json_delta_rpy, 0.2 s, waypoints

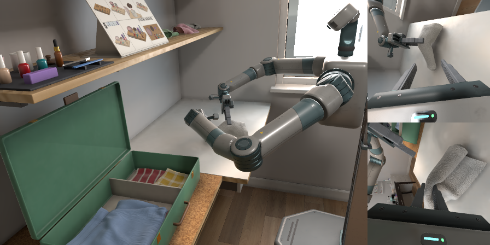R 582 24 103, -41 72 -56, 29 -48 -83, 25. L 619 187 142, 8 -84 -54, -53 42 -74, 81. Base. Camera 38 1424 738, 48 -79 -38, -87 -49 -7

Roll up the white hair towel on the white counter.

{"right": {"position": {"x": -6.7, "y": 16.1, "z": -0.8}, "rotation": {"roll": 7.6, "pitch": 4.4, "yaw": -7.9}}, "left": {"position": {"x": 4.4, "y": -12.7, "z": -5.7}, "rotation": {"roll": 3.0, "pitch": -9.5, "yaw": -3.0}, "grip": 0.67}, "base": {"forward": -0.1, "left": 0.0, "turn_left": 0.0}}
